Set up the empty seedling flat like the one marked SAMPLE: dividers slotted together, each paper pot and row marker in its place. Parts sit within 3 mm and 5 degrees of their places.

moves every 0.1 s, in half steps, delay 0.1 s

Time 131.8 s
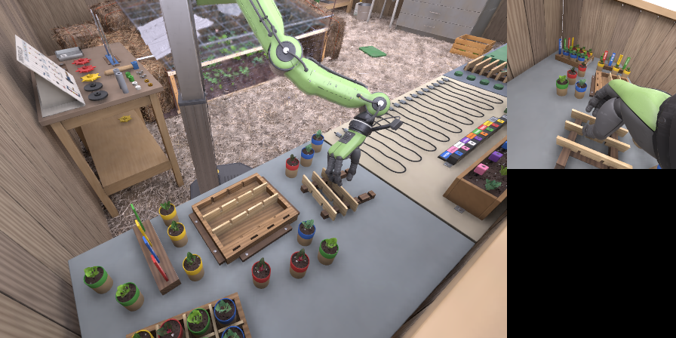C543 R563637381507594467409493460026t514526625i524568626m506567625r490540566e520568435

R475546527498500496500
R480538522498498496500
R485526516498498496500
R493514509
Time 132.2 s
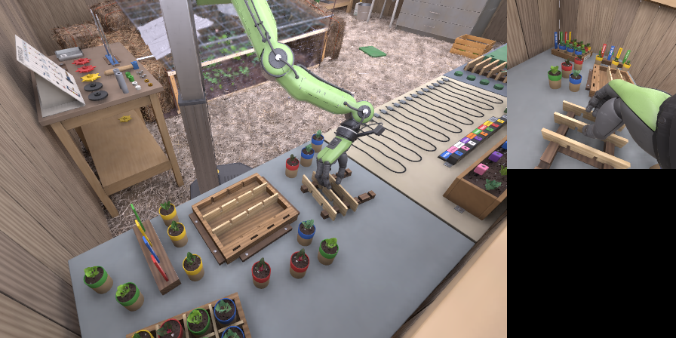C543 R558646386510593465409494460026t514526625i524568626m506567625r490540566e515573437

hold
hold
hold
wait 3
R500506500502502502500t501505500i500495500m501495500
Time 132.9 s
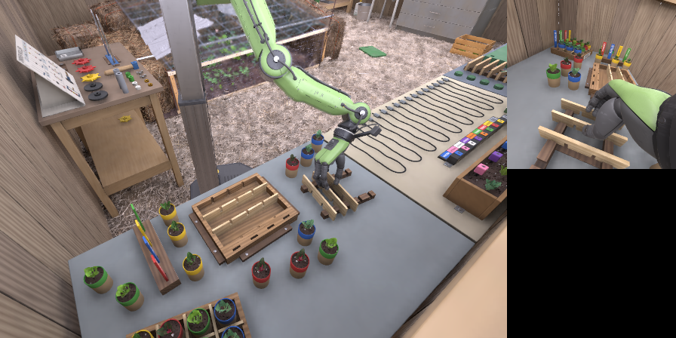C543 R557647386510593465409495460026t514526625i524568626m506567625r490540566e513574438

R500514500506502501500t501510498i499495499m500497499r500500499
R502524500508500503500t500504500i500496500m500497500r500501500
R502528498512500503500t501508498i499495499m500496499r500500499
R502524500512500503500t501514496i499492498m500493498r500500497
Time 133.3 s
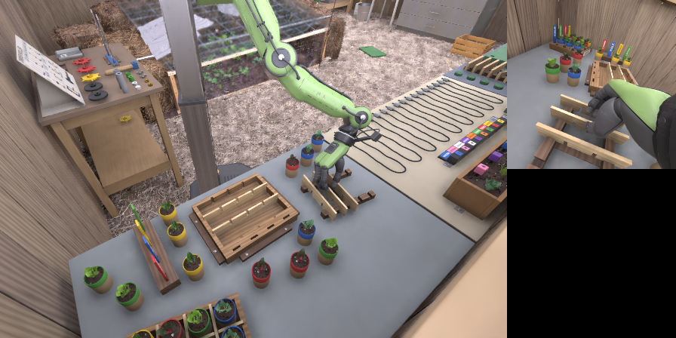C543 R557651386508595470408495460015t515533624i524563626m506563625r490540566e517573439

R500518502508500501500t500498500i500501500m500500501r500500501
Ri501503501m500502501r500500501
R498502500502500500500t499490502i501504501m500504501
Rt500496501i500501500m500501500
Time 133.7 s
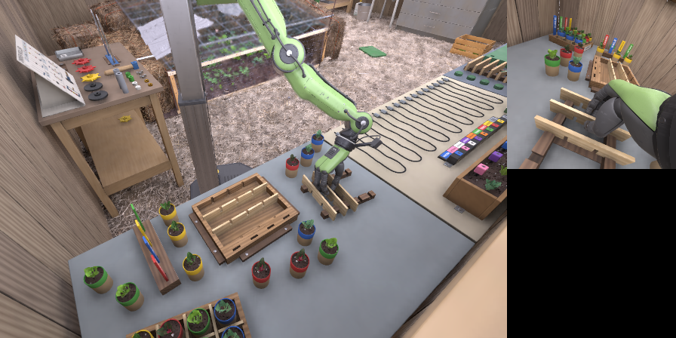C543 R557654386508596475408497460013t515533624i524562625m506562625r490540566e523571441

hold
hold
hold
hold
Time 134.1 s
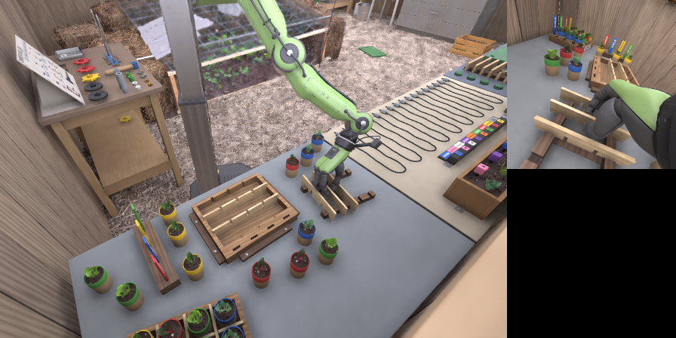C543 R557654386507597475408497460016t515531624i524562625m506562625r490540566e524571441

R500500500
Rt500506500i500496500m500495500
hold
Ri500495500m500495500
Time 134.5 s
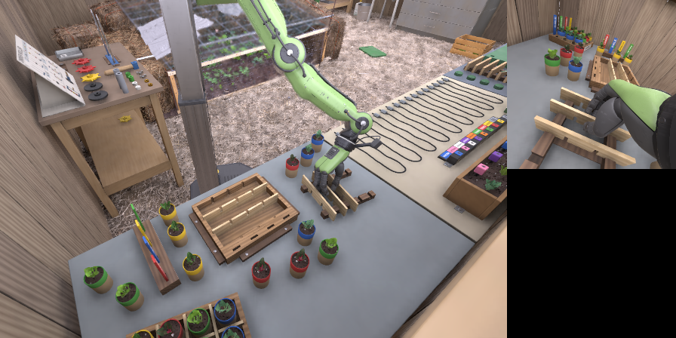C543 R557654386507597475408497460012t515533624i524560625m506560625r490540566e524570441

Rt500505500i500495500m500495500
Rt500504500i500495500m500495500
Rt500501500i500495500m500499500
Rt500503499i500499500m500498499
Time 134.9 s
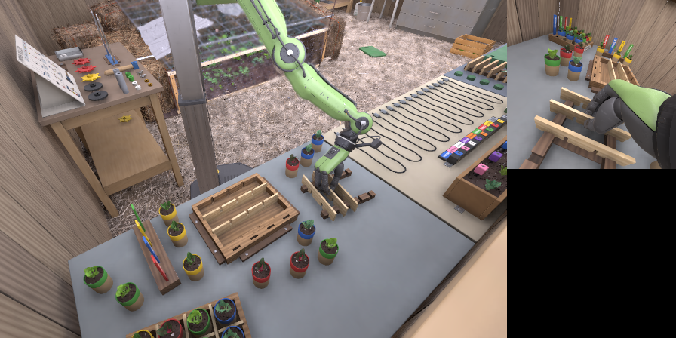C543 R557654386507597475408497460003t515537625i524555626m506555626r490540566e524570441

Rt500509497i499498499m500497498r500500499
Rt501514495i499496498m500494497r500500497
Rt501514495i499494497
R500496502m499493497r500500497
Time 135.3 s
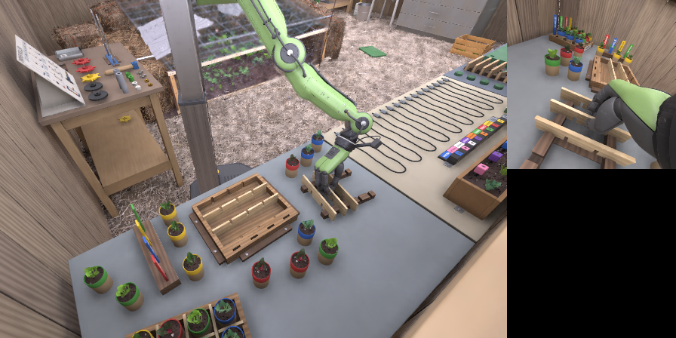C543 R557654386508597475408497460002t515539624i524555626m507555625r490540564e524570441

R500490502498500502500r500500497
R502480500496500504500i498494498
R500472498496500504500r500500497
R502468504496498504500
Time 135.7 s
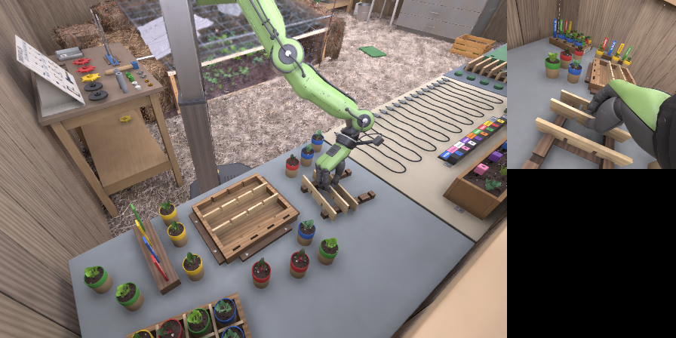C543 R558651386506596474409494460001t515539624i524555625m506555625r490540561e522571441

R506470516494494503500r500501497
R505468528494486501500
R504466538496478500500
R504462544500466500500r500501499
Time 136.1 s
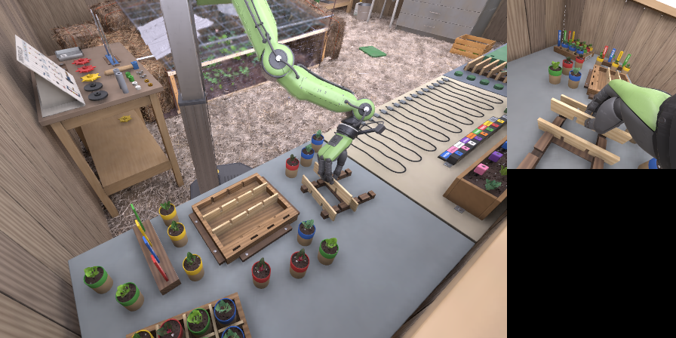C543 R559644390506595470412491453001t515539624i523555625m506555625r490541557e515574438

R503460546502454500500
R501456550504444500500
R499452552504438502500r500501499
R495452551502436504500
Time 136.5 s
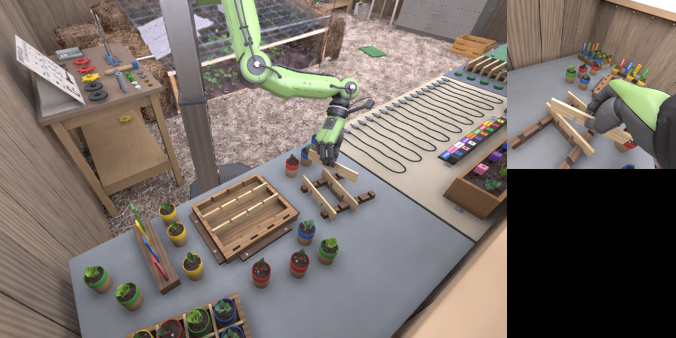C543 R559635401516596476435492425001t515539624i523555625m506555625r490542557e498576433

R494456543501440506500
R497466530501454506500
R498478518499470506500
R499490510500484504500
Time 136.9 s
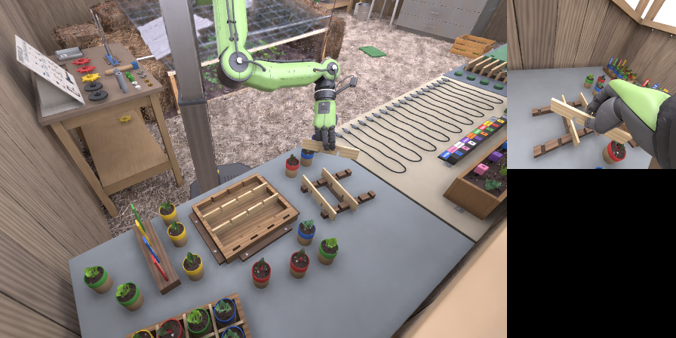C543 R558626409520596483469490405001t515539624i523555625m506555625r490543556e486572425

R501496506500494502500
hold
hold
hold
B500500496
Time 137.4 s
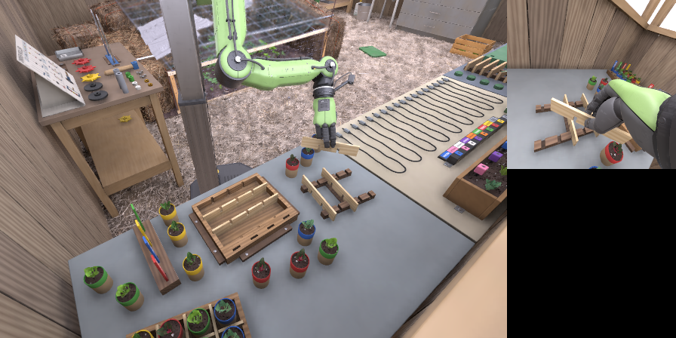C543 R558625410519597484474489404001t515539624i523555625m506555625r490543556e484570424

B500500486
B500500470
R498500498 B500500455
B500500443
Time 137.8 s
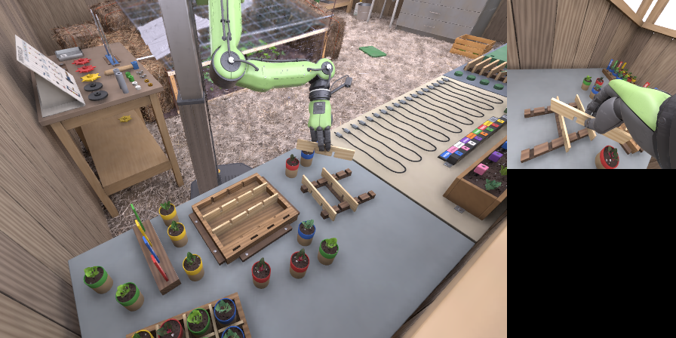C543 R551625404518597483468489406001t515539624i523555625m506555625r490543556e480570423

R498500498 B500500435
R498500498 B500500430
B500500430
B500500433
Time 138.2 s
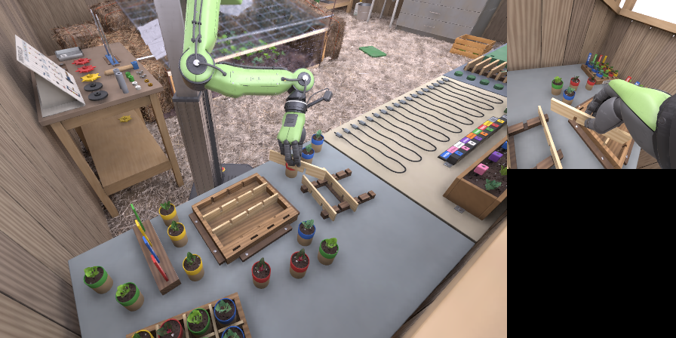C543 R525626387514597479450489414001t515539624i523555625m506555625r490543556e461570420

B500500441
B500500451
B500500464
R503498501 B500500479
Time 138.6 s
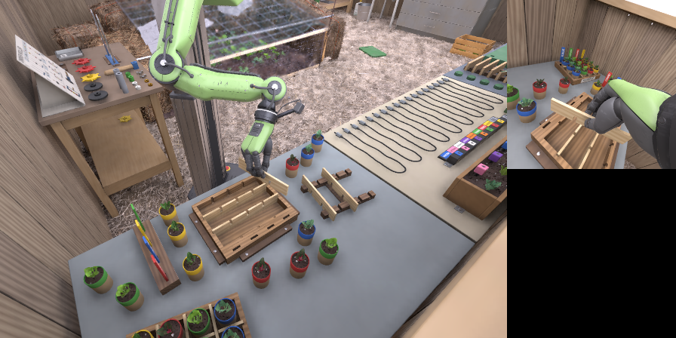C543 R501626377511597477436489424001t515539624i523555625m506555625r490543556e442570421

R504498502
hold
hold
hold
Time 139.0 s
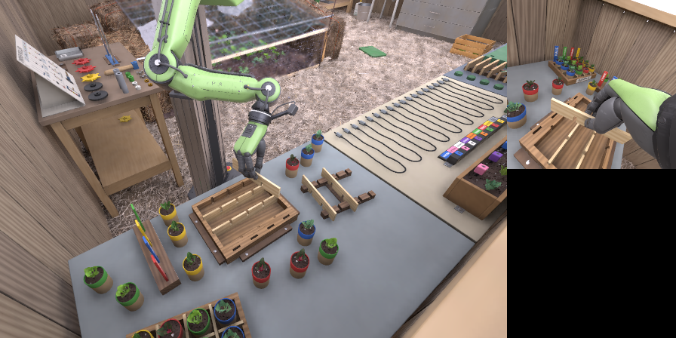C543 R498626377510597477434489425001t515539624i523555625m506555625r490543556e438570422

hold
R494510499500506496500
R491522496499512494500
R481538493500516493500
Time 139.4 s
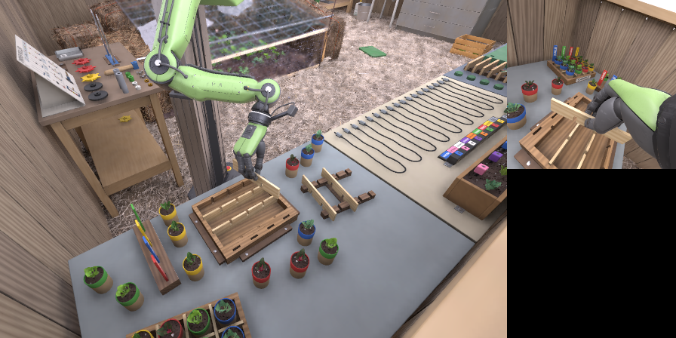C543 R498627376511596476432490427001t515539624i523555625m506555625r490543556e438571422

R474550488501518494500
R466556483501518497500
R464550480500516500500
R469538484501514502500
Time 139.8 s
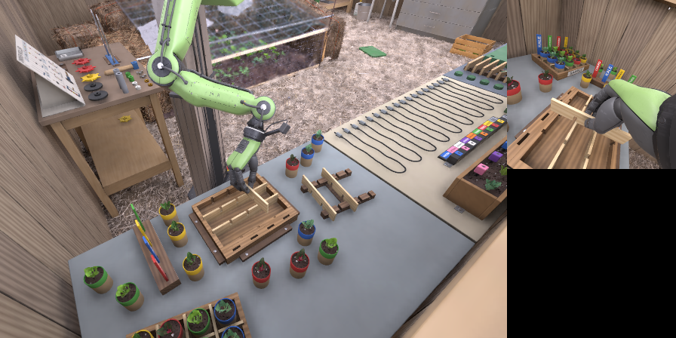C543 R492638373511596475423493437001t515539624i523555625m506555625r490543556e439573425

R479524489499510503500
R490510495
hold
hold
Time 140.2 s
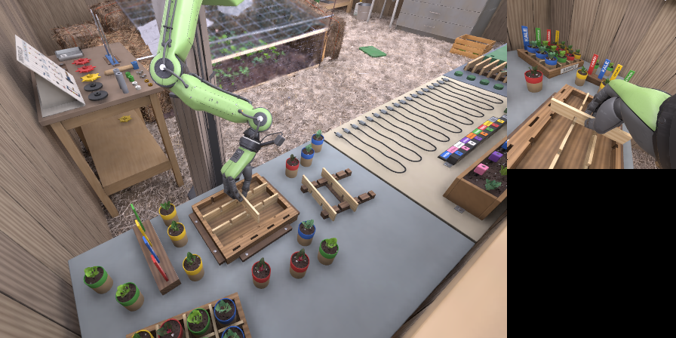C543 R488643371509596475419492442001t515539624i523555625m506555625r490543556e440574426

hold
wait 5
R500508500502500499500
R500514500
R500514500501500497500
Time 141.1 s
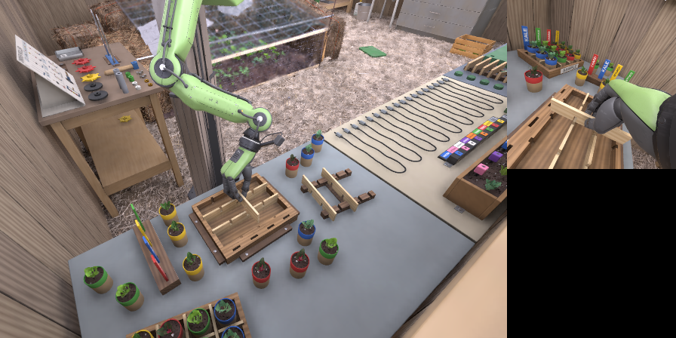C543 R488643371509596475419492441001t515539624i523555625m506555625r490543556e440574426

R501510502501500497500
R500508500501500497500
R500508500500500496500t500512496i499493497
R497510499500500496500
